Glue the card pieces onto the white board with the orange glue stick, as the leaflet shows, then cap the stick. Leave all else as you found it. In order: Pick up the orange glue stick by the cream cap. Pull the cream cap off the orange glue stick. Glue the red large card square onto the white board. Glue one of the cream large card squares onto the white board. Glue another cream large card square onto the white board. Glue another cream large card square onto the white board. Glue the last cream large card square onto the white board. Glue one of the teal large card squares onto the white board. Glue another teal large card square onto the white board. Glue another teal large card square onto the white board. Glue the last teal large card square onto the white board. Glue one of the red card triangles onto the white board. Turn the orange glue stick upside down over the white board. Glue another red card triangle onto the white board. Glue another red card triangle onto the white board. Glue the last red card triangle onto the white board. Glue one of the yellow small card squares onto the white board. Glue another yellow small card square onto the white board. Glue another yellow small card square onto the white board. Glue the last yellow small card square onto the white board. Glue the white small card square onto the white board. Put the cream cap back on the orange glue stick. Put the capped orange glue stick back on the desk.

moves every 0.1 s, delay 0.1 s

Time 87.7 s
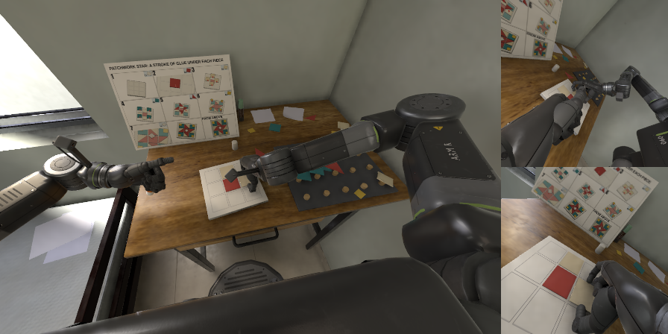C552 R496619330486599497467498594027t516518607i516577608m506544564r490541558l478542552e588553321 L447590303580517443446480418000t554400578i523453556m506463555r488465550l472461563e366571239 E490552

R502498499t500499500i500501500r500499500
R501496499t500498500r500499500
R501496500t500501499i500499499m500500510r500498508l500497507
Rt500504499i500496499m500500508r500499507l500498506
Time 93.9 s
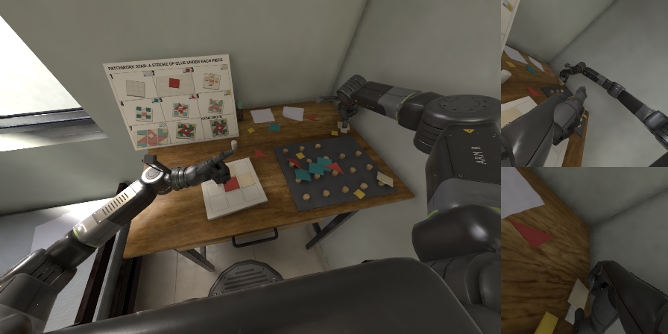C552 R605618407532593485530505595034t515513610i515581611m507543574r490540566l478539560e597551316 L488593312583498444445512417000t554400578i523453556m506463555r488465550l472461563e389602256 E490552

R501504498
R503509497
R503509497
R502505498 L499500498
L498504498500500499500
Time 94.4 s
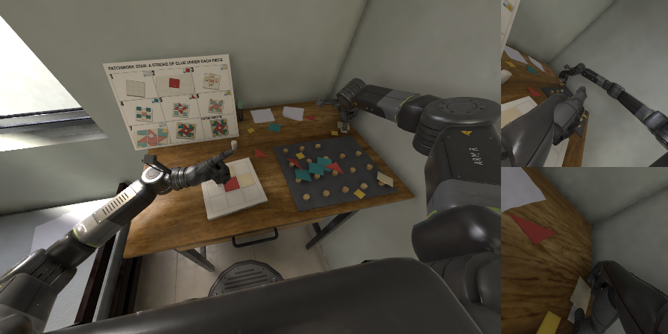C552 R606621406532593485530505595034t515513610i515581611m507543574r490540566l478539560e598552315 L488593312583498444445512417000t554400578i523453556m506463555r488465550l472461563e389602256 E490552

R500501498t501503497i501497497 L497508498
R500502498t501505496i501495497 L498508498
R500502498 L499505499
Rt501504499i501496500 L496502498
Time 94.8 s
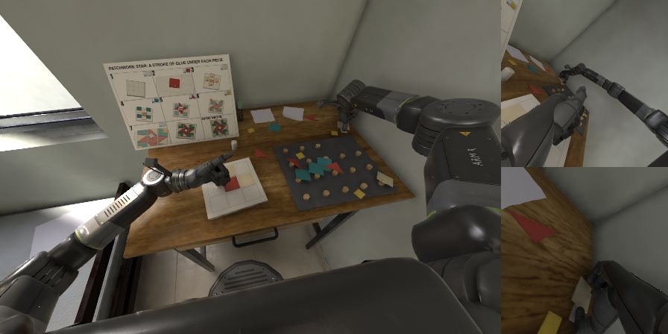C552 R607622406532593485530505595029t516517607i516577608m507543574r490540566l478539560e598552315 L488596311583497444445512417000t554400578i523453556m506463555r488465550l472461563e390604255 E490552

Rt501505499i501495500 L492501496
Rt500502500i500498500m500500499 L489501495
Rt500506498i501494498m500500497r500500498l501501498 L489501496
R500496498t500510498i501490497r500500497 L489501496
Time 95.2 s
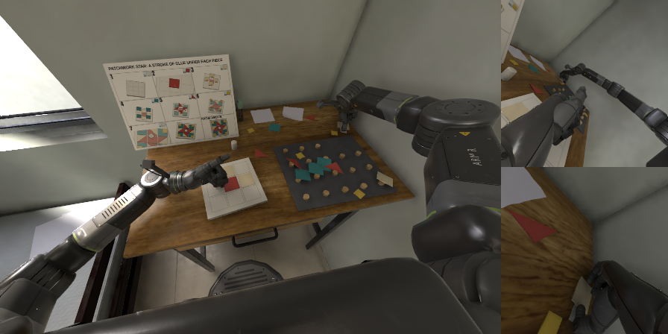C552 R606622406532593485530504595027t517518607i516576608m507543574r490540566l478539560e597552316 L486596311583498444445513418000t554400578i523453556m506463555r489465551l472461563e388604254 E490552

R500491498m500500497l501500497e500493500 L489501496e497501491
R500485499m500500497r500500497l501500497 L488500495e498503490
R498481499m500500497r500500497 L489500495e499503491
R499486499m500500497l500500498 L492501497
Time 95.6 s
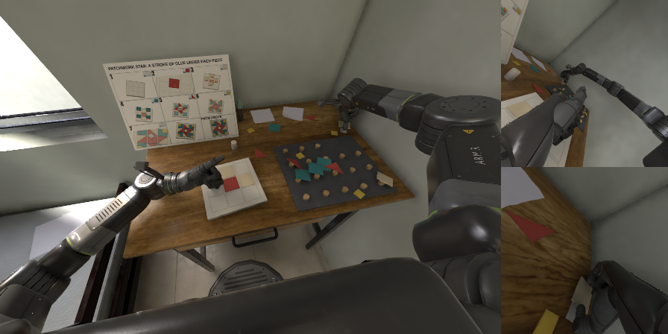C552 R606619406532593485530505595027t516518607i516576608m507543570r490540562l479539556e598549315 L481596309583498444445513418000t554400578i523453556m506463555r489465550l472461563e387604250 E490552

R499492499m500500497r500500497l500500498
hold
Rt501510497m500500497r500501497l500501498
hold
